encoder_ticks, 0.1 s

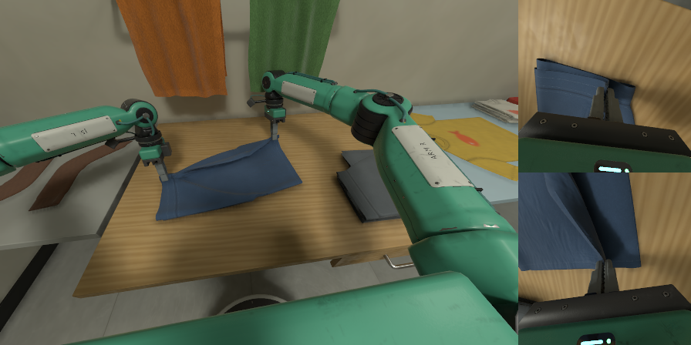R joints 95 17 -98 49 105 -99 -66, 738 -167 830, -23 0 -97, 96 15 -23, 2. L joints 97 44 -99 95 -75 94 -31, 575 244 822, -24 0 -97, 96 15 -23, 4. Torso joints 460. Base. Head -9 46. Camera 136 -12 1252, 69 -11 -72, -15 -99 0
3124,2240,932,2610,3239,924,1295,2,3156,2552,918,3131,1197,3117,1695,4,460,0,0,2048,1950,2569

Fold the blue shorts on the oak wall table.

3103,2201,927,2530,3234,925,1253,1,3149,2541,907,3109,1195,3111,1681,3,461,0,0,2048,1950,2569
